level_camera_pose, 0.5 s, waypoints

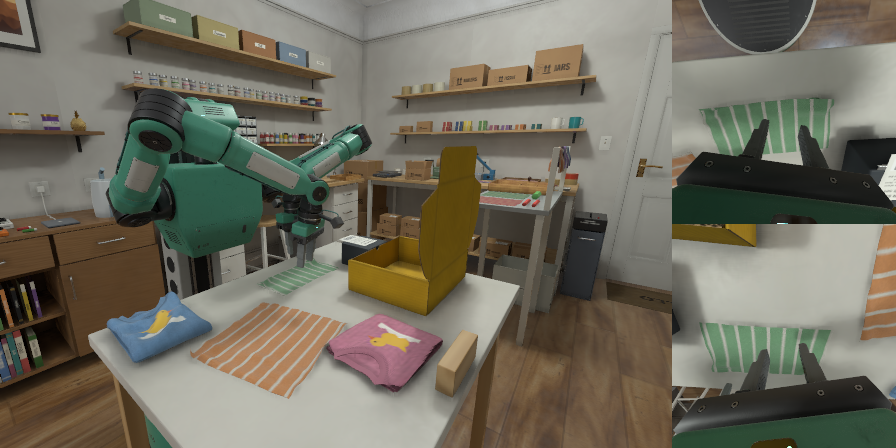R -89 324 856, -13 99 10, -40 4 -92, 42. L -125 329 969, 5 100 -5, 80 -2 60, 42. Base. Camera 401, 0 25 97, 100 0 0
R478581464487599510460504408042 L469582492505600495580498560042 B500500500

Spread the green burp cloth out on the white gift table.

R481587472491599507438500421042 L462588486510599493562500578042
